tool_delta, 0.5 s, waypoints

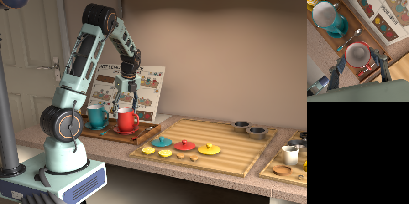R -158 503 1684, -17 95 25, 83 1 55, 82. Base. Camera 1411, -2 27 96, 100 6 0

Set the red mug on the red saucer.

R499500501500500500517 B500500500
